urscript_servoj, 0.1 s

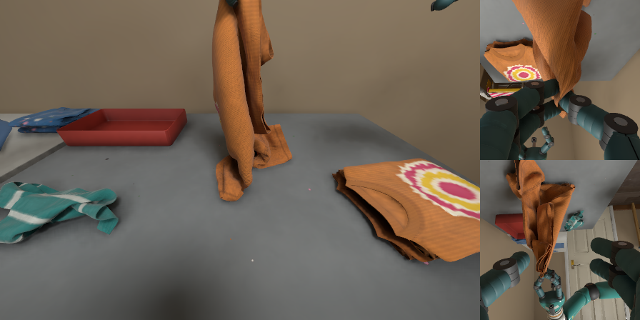R joints 50 68 -14 80 124 -96 -153, 467 -290 1111, 0 81 -58, -100 0 0, 59, tips 0 -39 146, 12 38 147, -12 38 147. L joints 92 50 -59 87 -70 67 56, 524 8 1126, 11 -63 -77, 99 5 10, 0, tips 0 6 146, 12 -6 148, -12 -5 147. Torso joints 487. Base. Head 0 36. Camera 196 0 1060, 81 0 -59, 0 -100 0
servoj([0.8799, 1.1806, -0.2387, 1.3985, 2.1718, -1.6690, -2.6760]) # right
rq_move(135) # right
set_thumb([0.000, -0.039, 0.146]) # right
set_index([0.012, 0.038, 0.147]) # right
set_middle([-0.012, 0.038, 0.147]) # right
servoj([1.6017, 0.8812, -1.0327, 1.5111, -1.2199, 1.1770, 0.9759]) # left
rq_move(255) # left
set_thumb([0.000, 0.006, 0.146]) # left
set_index([0.012, -0.006, 0.148]) # left
set_middle([-0.012, -0.005, 0.147]) # left
set_torso([0.487])
set_base([0.000, 0.000, 0.0000])
set_head([-0.0014, 0.6269])

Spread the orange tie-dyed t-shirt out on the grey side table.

servoj([0.8793, 1.1810, -0.2384, 1.4000, 2.1720, -1.6683, -2.6752]) # right
servoj([1.6032, 0.8958, -1.0175, 1.5204, -1.2092, 1.1743, 0.9744]) # left
set_thumb([0.000, -0.028, 0.122]) # left
set_index([0.012, 0.023, 0.131]) # left
set_middle([-0.012, 0.022, 0.131]) # left
set_base([0.000, 0.000, -0.0002])
